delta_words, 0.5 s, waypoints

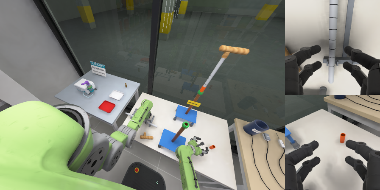R 454 806 199, 81 50 31, 36 0 -93, 51, tips 19 -34 147, 18 33 147, -18 34 147, -18 -34 147. L 37 880 449, 0 100 -1, 42 0 91, 44, tips 18 30 146, 18 -31 147, -18 -30 146, -18 30 147. Base. Camera 1665, 0 75 66, 100 0 0

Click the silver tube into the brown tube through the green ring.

R right 1 down 1 tipaway 0 open 1t500500500i500500500m500501500r500500500 L left 2 down 3 near 1 tipaway 0 close 1t500501500i500500500m500499500r500501500 B500500500
